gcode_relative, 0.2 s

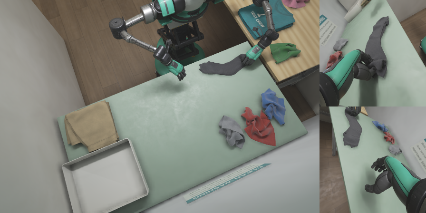R 469 -279 102, 0 0 -100, 71 70 0, 60, tips 15 9 124, 21 84 126, 4 84 125, -12 85 122, -27 87 109. L 540 220 16, 1 -6 -100, -30 95 -6, 0, tips 17 -47 120, 22 -62 125, 3 -61 124, -12 -58 122, -28 -60 110. Base. Camera 944 -578 1206, -27 10 -96, 40 92 -2

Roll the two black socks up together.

T1 G91 G1 X0.0 Y0.0 Z0.0 A0.0 B0.0 C0.0 S60.0
T2 G91 G1 X0.0 Y-0.9 Z0.1
T2 M100 (thumb) 0.1 -1.4 -1.2
T2 M100 (index) 0.3 1.3 -0.5
T2 M100 (middle) 0.2 1.0 -0.1
